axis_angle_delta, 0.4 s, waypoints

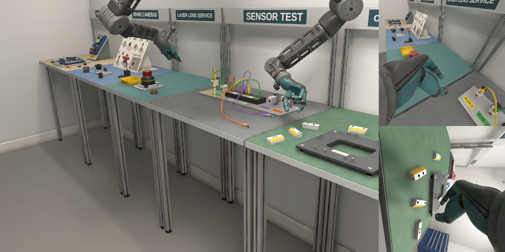R -1 -248 97, -79 18 -59, -22 -98 0, 15, tips 15 26 124, 15 68 125, 7 43 74, -10 40 66. L 532 336 207, 29 -53 -79, -85 -52 4, 15, tips 15 -26 124, 15 -68 125, 7 -44 75, -10 -40 66. Base. Camera -1417 -172 539, 92 22 -34, 21 -98 -6

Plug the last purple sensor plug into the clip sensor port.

right position: 0.1 0.0 0.0; rotation: -0.64 -0.69 0.32 0.1; thumb: 0.0 0.0 0.0; index: 0.0 0.0 0.0; middle: 0.0 0.0 0.0; ring: 0.0 0.0 0.0
left position: 0.1 -0.1 0.0; gripper: 1.5; thumb: 0.0 0.0 0.0; index: 0.0 0.0 0.0; middle: 0.0 0.0 0.0; ring: 0.0 0.0 0.0
base: -0.6 -0.5 12.7
